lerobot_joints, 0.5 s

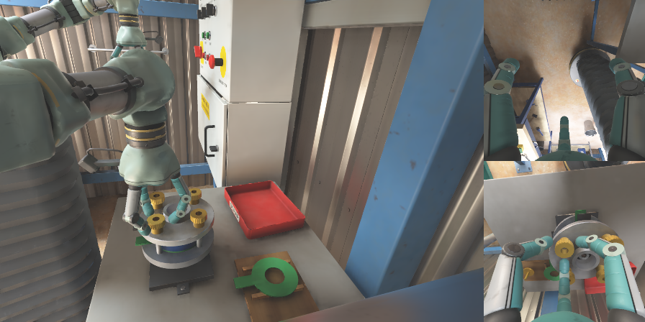R joints 101 84 -103 132 -124 106 156, 319 -391 159, 0 0 -100, 78 62 0, 42, tips 0 -29 147, 25 15 146, -25 15 146. L joints 116 46 -95 109 -109 119 -54, 438 220 329, 0 0 -100, 21 -98 0, 142, tips 0 82 147, 71 -41 147, -71 -41 147. Torso joints 378. Base. Camera 235 -782 462, 51 74 -43, 84 -54 5
{"right_j1.pos": 100.7, "right_j2.pos": 84.0, "right_j3.pos": -102.8, "right_j4.pos": 132.2, "right_j5.pos": -124.3, "right_j6.pos": 106.2, "right_j7.pos": 156.1, "right_grip.pos": 30, "right_thumb_x.pos": 0.0, "right_thumb_y.pos": -29.0, "right_thumb_z.pos": 146.7, "right_index_x.pos": 25.2, "right_index_y.pos": 14.6, "right_index_z.pos": 146.2, "right_middle_x.pos": -25.2, "right_middle_y.pos": 14.6, "right_middle_z.pos": 146.2, "left_j1.pos": 116.5, "left_j2.pos": 45.6, "left_j3.pos": -95.3, "left_j4.pos": 109.3, "left_j5.pos": -108.6, "left_j6.pos": 119.2, "left_j7.pos": -54.1, "left_grip.pos": 100, "left_thumb_x.pos": 0.0, "left_thumb_y.pos": 82.0, "left_thumb_z.pos": 146.6, "left_index_x.pos": 71.1, "left_index_y.pos": -41.0, "left_index_z.pos": 146.5, "left_middle_x.pos": -71.1, "left_middle_y.pos": -41.0, "left_middle_z.pos": 146.5, "t1.pos": 378.2, "forward.pos": 0.0, "left.pos": 0.0, "turn_left.pos": 0.0}

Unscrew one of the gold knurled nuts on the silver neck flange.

{"right_j1.pos": 100.6, "right_j2.pos": 84.0, "right_j3.pos": -102.8, "right_j4.pos": 132.4, "right_j5.pos": -124.3, "right_j6.pos": 106.1, "right_j7.pos": 156.4, "right_grip.pos": 20, "right_thumb_x.pos": 0.0, "right_thumb_y.pos": -20.5, "right_thumb_z.pos": 143.8, "right_index_x.pos": 16.4, "right_index_y.pos": 9.1, "right_index_z.pos": 143.3, "right_middle_x.pos": -16.4, "right_middle_y.pos": 9.1, "right_middle_z.pos": 143.3, "left_j1.pos": 116.5, "left_j2.pos": 45.6, "left_j3.pos": -95.4, "left_j4.pos": 109.3, "left_j5.pos": -108.6, "left_j6.pos": 119.2, "left_j7.pos": -54.1, "left_grip.pos": 100, "left_thumb_x.pos": 0.0, "left_thumb_y.pos": 82.0, "left_thumb_z.pos": 146.6, "left_index_x.pos": 71.1, "left_index_y.pos": -41.0, "left_index_z.pos": 146.5, "left_middle_x.pos": -71.1, "left_middle_y.pos": -41.0, "left_middle_z.pos": 146.5, "t1.pos": 378.2, "forward.pos": 0.1, "left.pos": 0.0, "turn_left.pos": 0.0}
